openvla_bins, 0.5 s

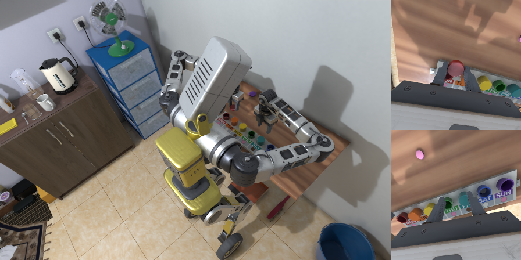R 342 -12 1177, 15 61 78, 53 62 -59, 51. L 211 -129 1311, 16 61 78, 68 50 -53, 37. Base. Camera 1047, -15 -61 -78

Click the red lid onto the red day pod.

165 68 177 128 128 128 119 98 149 130 128 128 128 64 128 128 128
